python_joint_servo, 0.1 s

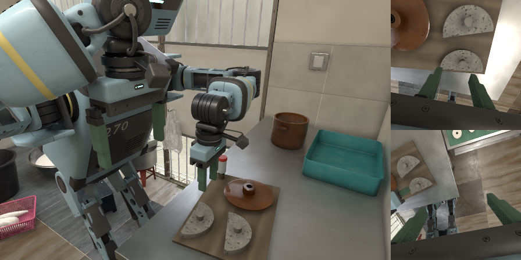R joints 132 49 -71 108 110 -115 65, 432 -250 346, 0 0 -100, 0 -100 0, 110. L joints 119 11 -90 98 92 -90 90, 442 -20 147, 0 1 -100, 6 -100 -1, 50. Torso joints 409. Base. Camera 734 -499 540, -53 75 -40, 82 58 1
right.servo_j([2.296, 0.858, -1.233, 1.880, 1.927, -2.014, 1.133])
right.gripper.move(0.110)
left.servo_j([2.077, 0.186, -1.579, 1.703, 1.612, -1.571, 1.575])
left.gripper.move(0.050)
torso.move(0.409)
base.move(0.000, 0.000, 0.000)

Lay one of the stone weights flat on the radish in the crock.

right.servo_j([2.301, 0.856, -1.230, 1.878, 1.930, -2.018, 1.135])
left.servo_j([2.026, 0.135, -1.606, 1.695, 1.555, -1.539, 1.623])
torso.move(0.407)
